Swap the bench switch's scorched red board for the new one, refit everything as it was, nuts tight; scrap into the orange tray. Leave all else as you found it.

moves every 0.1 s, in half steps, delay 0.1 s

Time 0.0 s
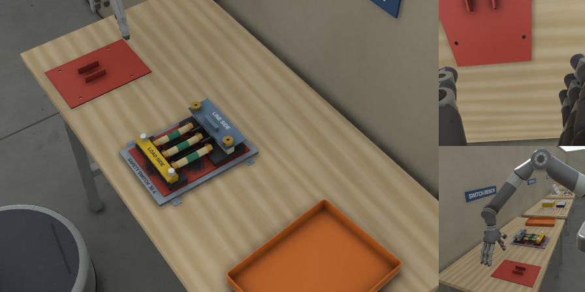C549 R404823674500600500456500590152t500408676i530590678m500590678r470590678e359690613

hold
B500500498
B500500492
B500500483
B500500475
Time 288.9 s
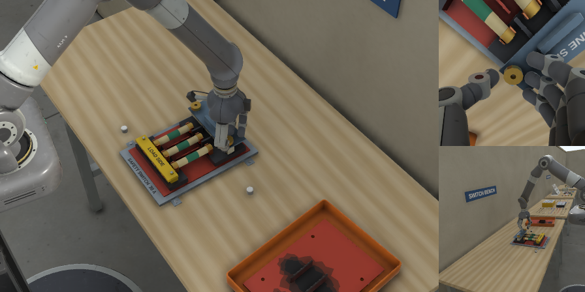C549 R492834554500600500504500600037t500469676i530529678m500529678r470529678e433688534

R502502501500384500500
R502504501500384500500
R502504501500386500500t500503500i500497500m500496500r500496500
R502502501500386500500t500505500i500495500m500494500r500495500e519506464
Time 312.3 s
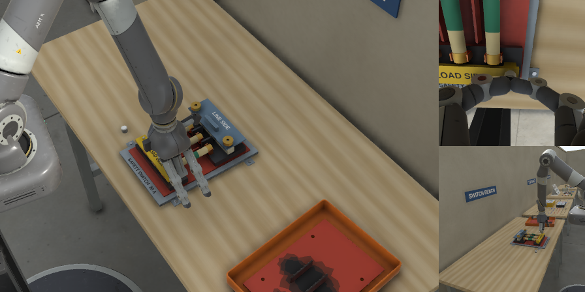C549 R454840530500600500556500417000t500487657i530625657m500507659r470625657e413683550

R500514500t500503501
R500514500t500503501
hold
Rt500498501m500500501
Rt500507496i500497502m500487493r500498502
R501512498t500515490i500494505m500474482r500495505
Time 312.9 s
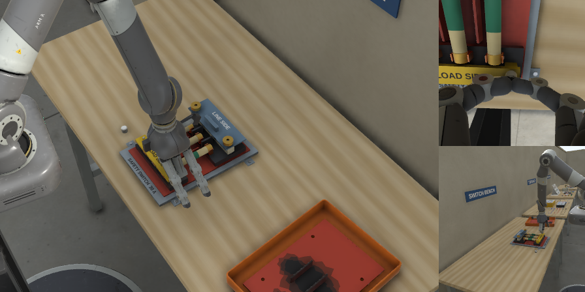C549 R454840531501600500556500417000t500488656i530625657m500508659r470625657e413683550

R500502500t500522485i500493506m500466472r500492507
R501486498t500521486i500492506m500469475r500492507
R499460502500498500500i500492506m500469475r500492506
R493438508500492500500t500519487r500493505
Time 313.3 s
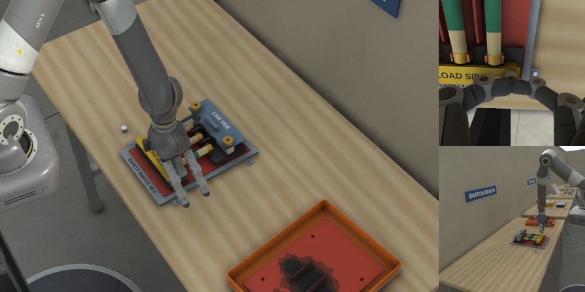C549 R454836531500600500556500417000t500490655i530615665m500506657r470615665e410680549

R482442521500482500500t500512492i500500501m500479484r500499501
R475456536500470500500t500496500i500507495m500500497r500508494
R464478551498456499500t500484504i500511491m500517502r500510492
R453498564498446499500t500484503i500509492m500518503r500507494
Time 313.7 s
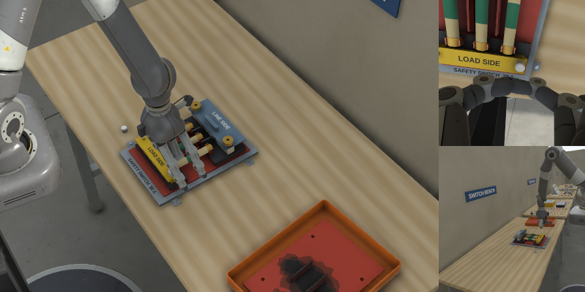C549 R450827536501600500570499428000t500488655i530617664m500507657r470617664e398673546

R445506576498438499500r500505495e459494516
R443508580498432499500r500505496
R441508581499432497500
R441508581501432498500t500499500
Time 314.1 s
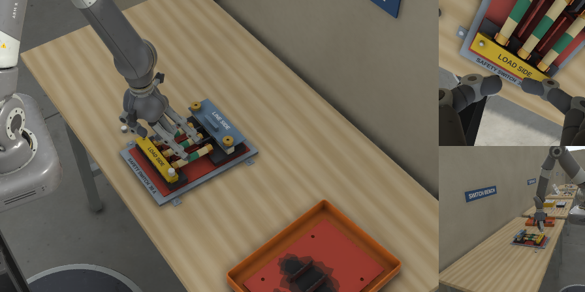C549 R436828556503600499597497476027t500474658i530624657m500524660r470621660e389671549

R441506579501432498500m500501500r500504496
R443506580501434498500
R444508578500436500500r500503497
R449512569500440500500r500503497
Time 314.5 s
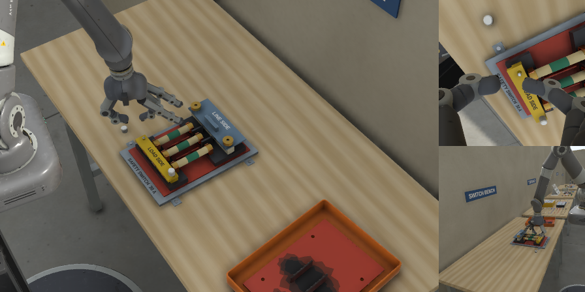C549 R425829571504600500597496522028t500473658i530624657m500524660r470621660e382672552

R460526556503452499500
R469542540503464499500
R481558525502478501500
R492564512502490501500r500503497
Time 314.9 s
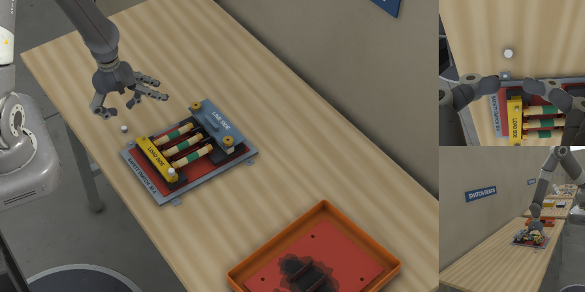C549 R416837583505600502584495554028t500473658i530624657m500524660r470621660e384678559

R499550504
R500530500
R499514497r500503497
hold
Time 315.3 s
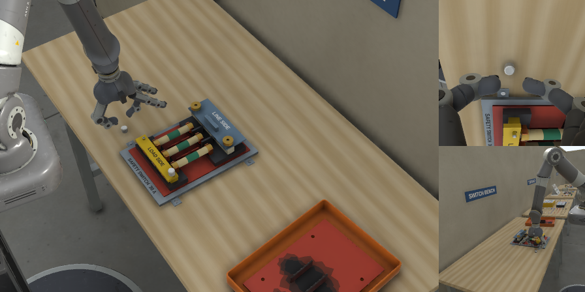C549 R415847584505600503583495556028t500473658i530624657m500524660r470620661e390683563

Rr500503497
Rr500503497
R500502500r500503497
R502510501r500503497
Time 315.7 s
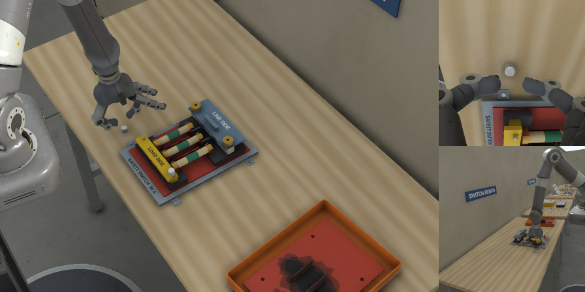C549 R415847583505600503583495556028t500473658i530624657m500524660r470618663e390683563

R502522501
R502532501
R500536500
R500530500
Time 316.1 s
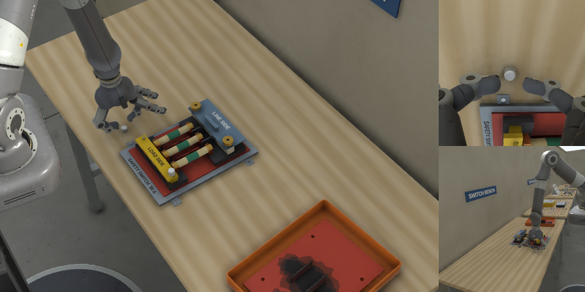C549 R416853584505600503583495556028t500473658i530624657m500524660r470616665e395688566

R501522498t500504500m500496500r500509492
R501512498t500505500m500495500
R500504500t500505500m500495500
Rt500504500m500495500
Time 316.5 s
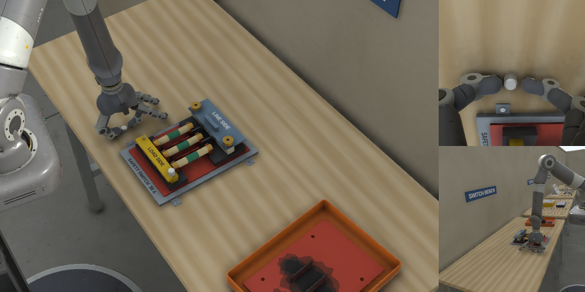C549 R416857583505600503583495556021t500476658i530624657m500521660r470619662e398691567

R500502500t500503500m500495500
Rt500503500m500495500
Rt500502498i500499501m500494497r500504496
Rt500511493i500495504m500480488r500501499
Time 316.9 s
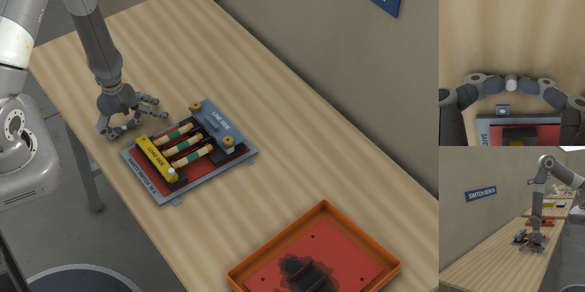C549 R416857584505600503583495555014t500479658i530624657m500516660r470620661e398691567

Rt500520487i500493506m500469477r500497502
Rt500522485i500492506m500466474r500494504
Rt500523485i500492506m500466474r500494505
Ri500492506m500465475r500496502
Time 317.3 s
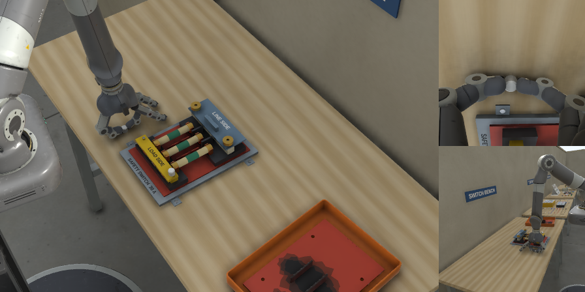C549 R416857584505600503583495555011t500481657i530616664m500515659r470611669e398691567

Ri500492505r500499501
R500498500i500492505m500465474r500498501
R500486500t500523485i500492505r500494504
R501472498i500492505r500497502
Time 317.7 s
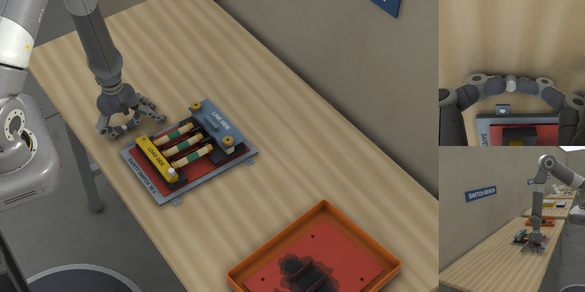C549 R416855584505600503583494556011t500481657i530605671m500515659r470604673e397690566

R501448496500494500500i500492504
R504430493500486500500i500491504
R511428487500470500500
R518440477497452501500
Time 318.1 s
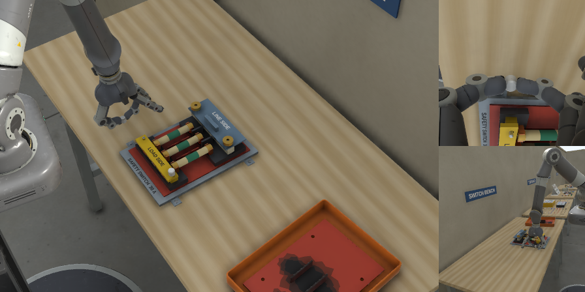C549 R417840581504600504572494569011t500481657i530596675m500515659r470606672e391679558

R528454467497434501500e515464448
R532466460498418499500
R533470458498412499500
R534470457498412499500
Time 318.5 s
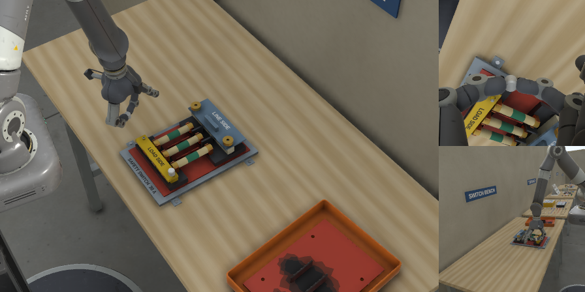C549 R423833574502600505526495597011t500481657i530596675m500515659r470606672e398672545

R535470459498412499500
R532474462498416499500
R528488467499428502500
R522504472499442502500
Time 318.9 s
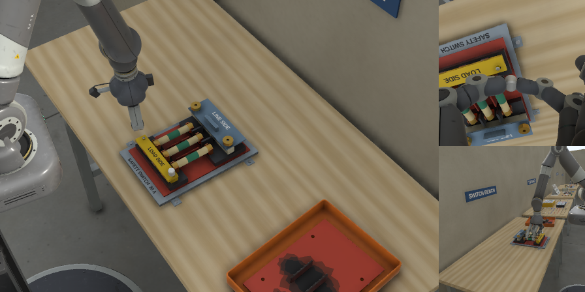C549 R430828566499600505463495593011t500481657i530596675m500515659r470606672e406668532

R517532482500460500500
R508552490500478500500
R503550497498490499500
R503534499
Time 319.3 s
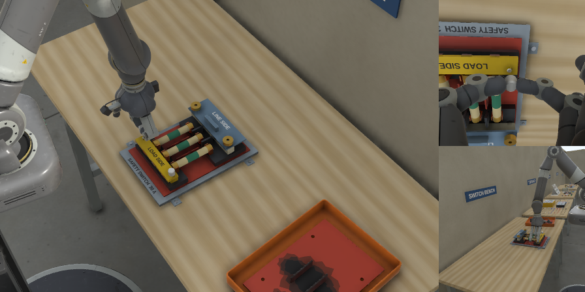C549 R433838563498600504444496583011t500481657i530596675m500515659r470606672e415674535

R500516500501500498500
hold
hold
hold
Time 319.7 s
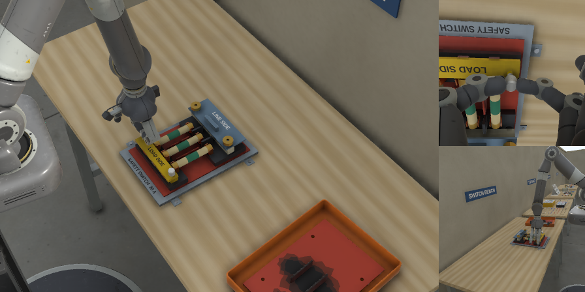C549 R433839563499600504444496583011t500481657i530596675m500515659r470606672e416676536

hold
R499502497502500501500
R497506497
R499508497
R498510499
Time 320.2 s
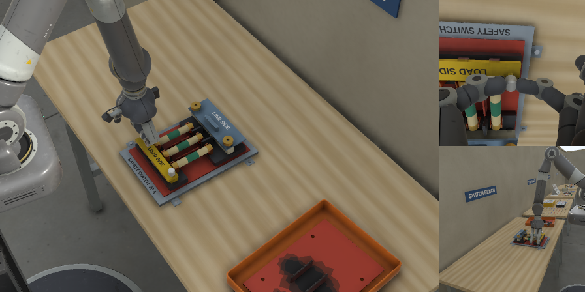C549 R433840562498600505444495583011t500481657i530596675m500515659r470606672e417676536

R500510500
R500510500
R500508500
R500508500
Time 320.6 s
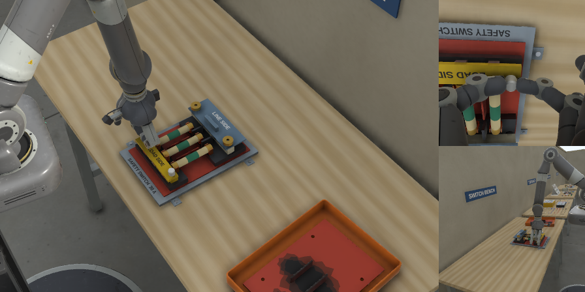C549 R432842562498600505444495583011t500481657i530596675m500515659r470606672e419678537

R500506500
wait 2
R500500500t500518489i500499501m500472481
R500498500t500506497m500489495r500501500
R500496500t500499500i500500499m500500501
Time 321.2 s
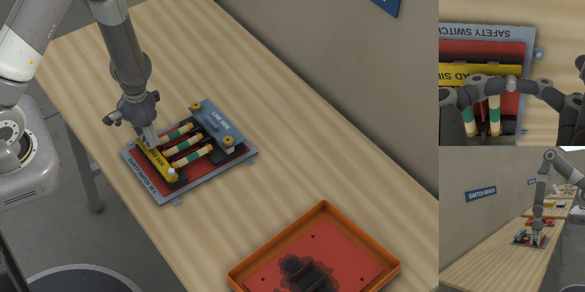C549 R432843563498600505444495583012t500480657i530595676m500515660r470606672e419678538

R500494500t500498500i500500499m500502500
R500488500t500497499m500502499r500500501
R500482500t500496500i500501500m500503499r500498501
R500480500494500498500t500489502i500511495m500511500r500509494
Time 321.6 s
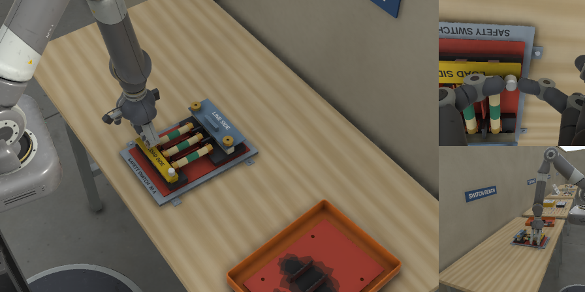C549 R432840563498600505444495583018t500477657i530595675m500518660r470606672e418676536

R501482503491500497500t500491500i500520490r500508494
R501488504492500497500t500495500i500523486m500507500r500518487
Rt500509500i500520486m500495500r500516487
R501498498t500509500m500495500
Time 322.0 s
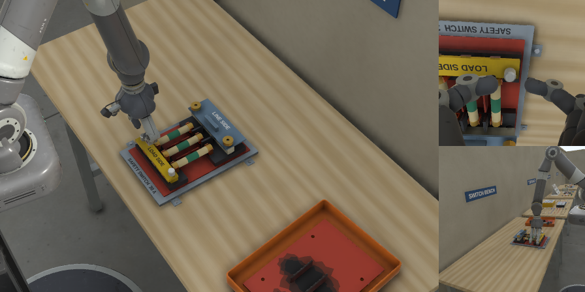C549 R433838563500600500444500583028t500473658i530621660m500525660r470619662e412675539

R501498498m500495500
Rm500495500
Rm500495500
R500502500t500501500m500495500
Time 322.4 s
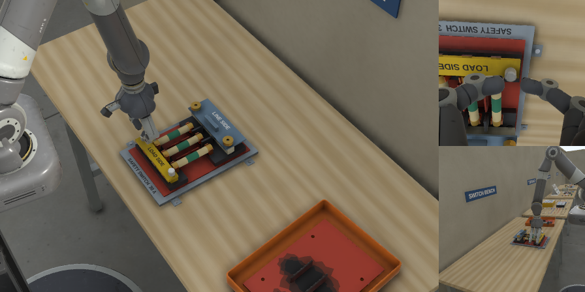C549 R433837563500600500444500583018t500478658i530624657m500519660r470621660e412675539

R500504500t500503500m500495500
Rt500503500m500495500
R500502500t500504500m500495500
R500504500t500504500m500495500
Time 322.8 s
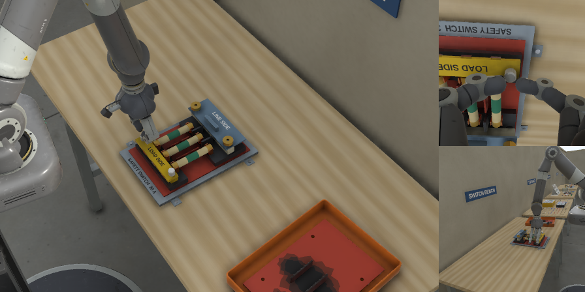C549 R433838563500600500444500583009t500481658i530624657m500514660r470621660e412675539

R500508500t500504500m500495500
R500508500t500504500m500495500
R500508500t500505500m500496500
R500508500t500504500m500497500
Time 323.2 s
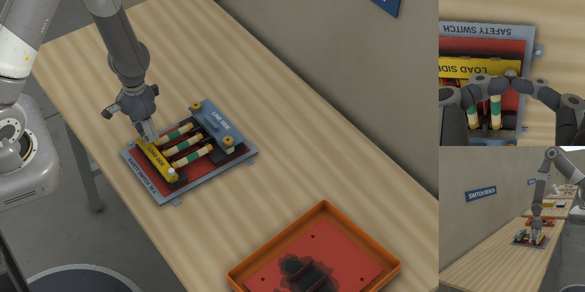C549 R433839563500600500444500583000t500487657i530624657m500508660r470621660e413676540

R500510500t500504500
R501514498t500503501
R501516498t500503501
Rt500503501
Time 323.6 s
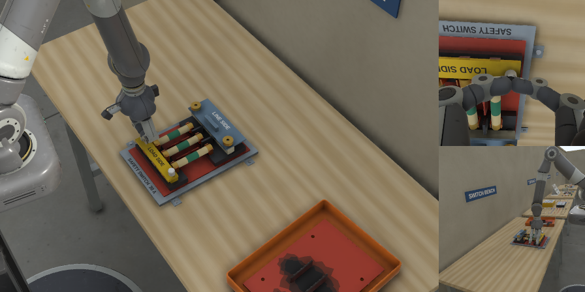C549 R433840563500600500444500583000t500488657i530624657m500509659r470621660e414676541

Rt500502499i500499501m500494498r500503497
Rt500511493i500495504m500480487r500500499
Rt500519487i500493506m500469476r500496503
R497510501t500521485i500493506m500467473r500494505
R497498501i500492506m500469475r500494504
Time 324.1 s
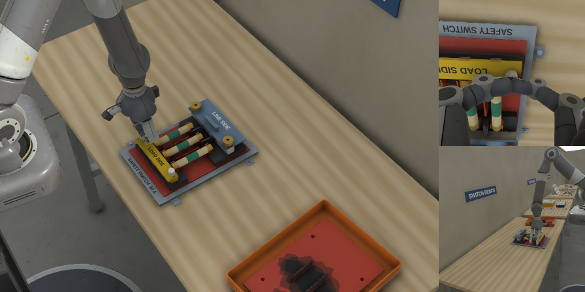C549 R433840562500600500444500583000t500490655i530619661m500506657r470615665e414677541

R497484501t500520487i500492506r500496503
R500454500i500492506m500469475r500496502
R500428500t500519488i500494504m500469476r500496503e453452459
R498410499t500507500i500499500m500483494r500501499e441444448
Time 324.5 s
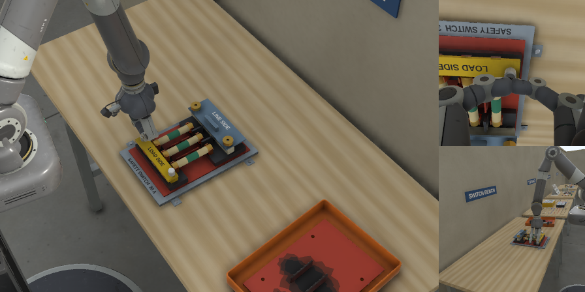C549 R433831563500600500444500583000t500490655i530610669m500506657r470609669e408670535

R497404501t500476518i500509493m500523518r500510492
R502408501t500448520i500514490m500557520r500509493
R503420499t500447515i500514489m500558515r500510493
R500444500t500459506m500542505r500508494
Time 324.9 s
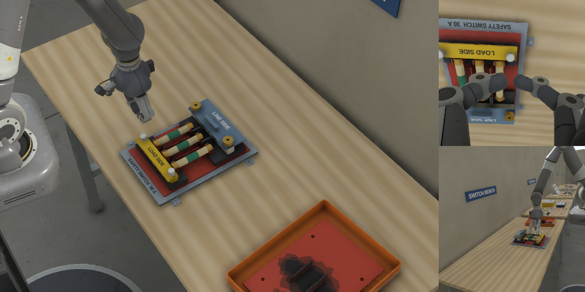C549 R433813563500600501444500583052t500462674i530619662m500538677r470613667e395660522

R499468502
R502486501t500491499r500507494
R502496501
hold
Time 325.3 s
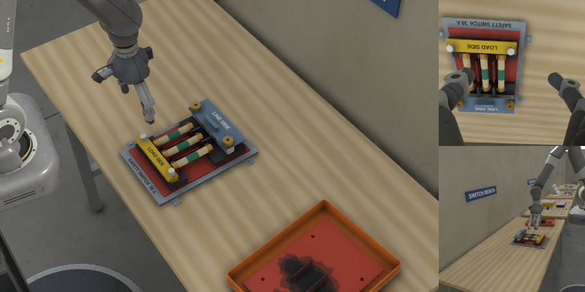C549 R433807563500600500444500583110t500432676i530625657m500565679r470622660e393658519

Rr500502498
hold
hold
Rr500502498
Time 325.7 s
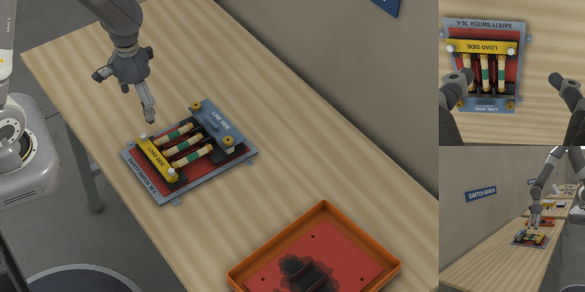C549 R433807563500600500444500583110t500432676i530625657m500566679r470622659e393658519

Rr500503497
hold
hold
hold
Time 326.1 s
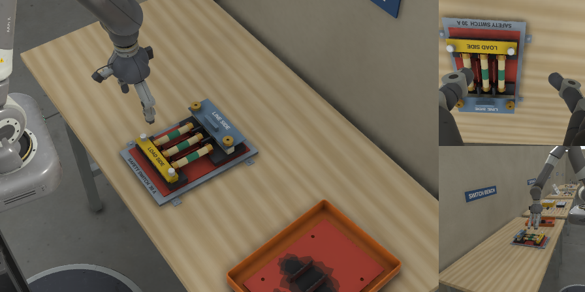C549 R433807563500600500444500583110t500432676i530625657m500566679r470622659e393658519

hold
hold
hold
hold
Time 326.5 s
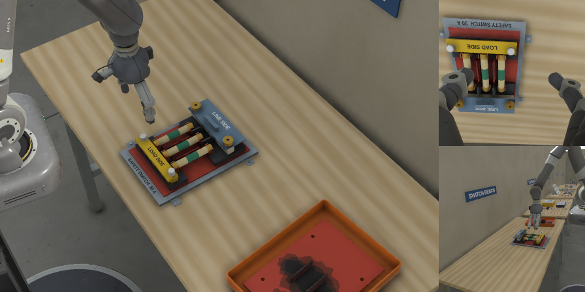C549 R433807563500600500444500583110t500432676i530625657m500566679r470622659e393658519

done
